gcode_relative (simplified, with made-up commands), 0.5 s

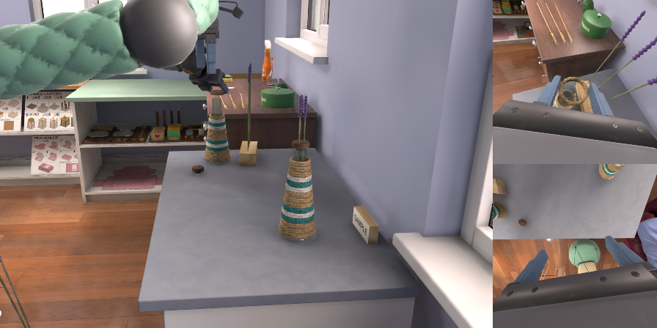R 740 -2 414, 0 0 -100, 0 -100 0, 110. L 879 418 273, 55 61 -58, 74 -67 0, 54. Base. Camera 462 -1205 574, 29 90 -33, 95 -31 0

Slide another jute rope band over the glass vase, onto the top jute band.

T1 G91 G1 X0.3 Y-0.3 Z-0.2
T2 G91 G1 X-1.3 Y4.4 Z-2.4 A0.0 B0.0 C0.0 S45.0
